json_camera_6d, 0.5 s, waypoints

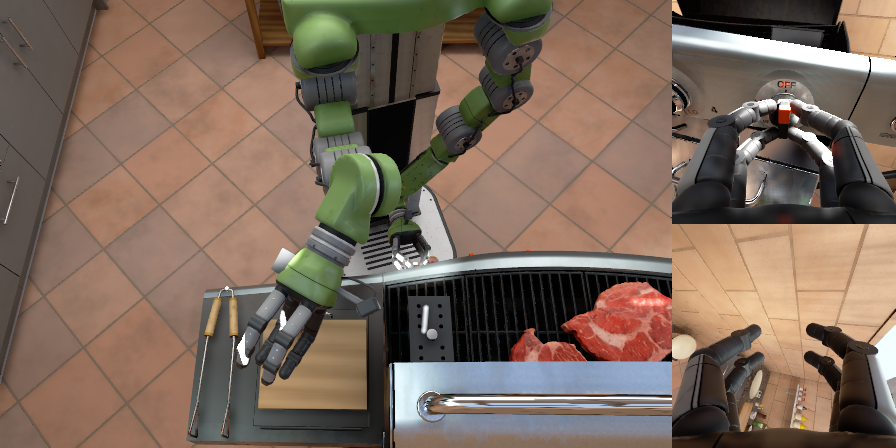R -85 172 728, -48 87 -5, -20 -16 -97, 49, tips 19 -33 146, 18 33 147, -18 32 146, -18 -33 146. L 213 118 1606, 18 81 -55, -98 12 -14, 13, tips 19 13 146, 18 -16 147, -18 -13 147, -18 11 146. Base. Camera 2318, -4 -43 -90
{"right": {"position": [-0.085, 0.172, 0.728], "rotation": [0.853, 0.456, -0.255, -0.201, -0.164, -0.966], "gripper": 0.049, "thumb": [0.019, -0.033, 0.146], "index": [0.018, 0.033, 0.147], "middle": [-0.018, 0.032, 0.146], "ring": [-0.018, -0.033, 0.146]}, "left": {"position": [0.213, 0.118, 1.606], "rotation": [0.049, -0.569, -0.821, -0.983, 0.119, -0.141], "gripper": 0.013, "thumb": [0.019, 0.013, 0.146], "index": [0.018, -0.016, 0.147], "middle": [-0.018, -0.013, 0.147], "ring": [-0.018, 0.011, 0.146]}, "base": [0.000, 0.000, 0.000]}

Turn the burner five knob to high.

{"right": {"position": [-0.085, 0.172, 0.728], "rotation": [0.853, 0.456, -0.256, -0.202, -0.164, -0.966], "gripper": 0.049, "thumb": [0.019, -0.033, 0.147], "index": [0.018, 0.033, 0.146], "middle": [-0.018, 0.033, 0.146], "ring": [-0.018, -0.033, 0.146]}, "left": {"position": [0.213, 0.119, 1.605], "rotation": [0.804, -0.445, -0.395, -0.568, -0.377, -0.732], "gripper": 0.000, "thumb": [0.018, 0.001, 0.141], "index": [0.018, 0.000, 0.140], "middle": [-0.018, 0.005, 0.138], "ring": [-0.018, -0.003, 0.139]}, "base": [0.000, 0.000, 0.000]}
